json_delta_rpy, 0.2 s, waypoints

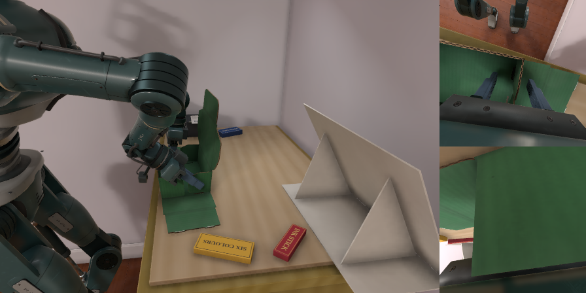R 448 -70 828, 74 -3 -68, 4 100 0, 2. L 392 139 822, -17 0 -99, 5 100 -1, 62. Base. Camera 321 -760 1237, 24 89 -39, 96 -27 0

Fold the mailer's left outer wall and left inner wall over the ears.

{"right": {"position": {"x": -0.1, "y": -3.1, "z": -10.1}, "rotation": {"roll": -0.1, "pitch": -0.3, "yaw": -0.3}, "grip": 0.00}, "left": {"position": {"x": 3.4, "y": 2.3, "z": 23.1}, "rotation": {"roll": -0.2, "pitch": 0.0, "yaw": -0.1}}, "base": {"forward": -0.4, "left": 0.3, "turn_left": 0.0}}
